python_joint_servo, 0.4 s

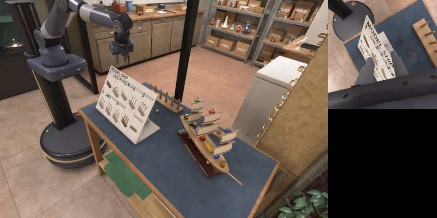R joints -6 56 37 14 107 29, 598 106 1109, -35 20 -91, 39 92 5, 37. Torso joints 576. Base. Camera 1292 -516 1506, -42 67 -62, 81 58 8
arm.servo_j([-0.099, 0.976, 0.644, 0.244, 1.859, 0.514])
arm.gripper.move(0.037)
torso.move(0.576)
base.move(0.000, 0.000, 0.000)

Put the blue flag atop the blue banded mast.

base.move(0.042, 0.098, -0.097)
